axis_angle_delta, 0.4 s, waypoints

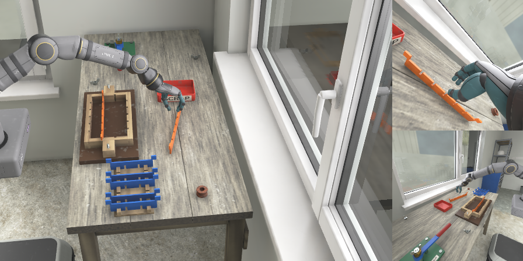R 685 155 89, 8 -2 -100, 97 -22 8, 20, tips 12 24 104, 20 56 105, 6 56 105. Base. Camera 554 -1391 1151, 11 79 -60, 99 -13 1

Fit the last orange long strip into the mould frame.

position: 0.9 -0.2 -6.4; rotation: 0.16 -0.63 -0.76 1.2; gripper: 2.0; thumb: 0.0 0.0 0.0; index: 0.0 0.0 0.0; middle: 0.0 0.0 0.0
